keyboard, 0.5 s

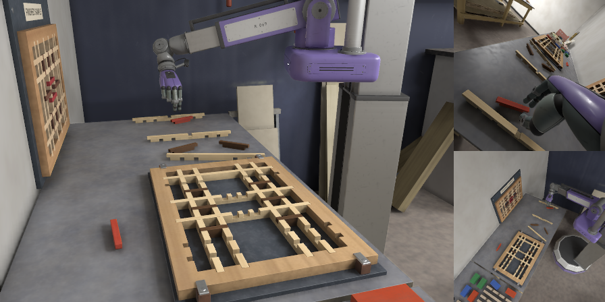R -190 342 1430, 0 100 -1, 34 -1 -94, 21, tips 15 29 122, 24 66 123, 6 66 123, -9 31 78, -18 32 70. Base. Camera 1202, 0 34 94, 100 0 0

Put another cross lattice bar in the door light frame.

> a7 f16 w23 x1
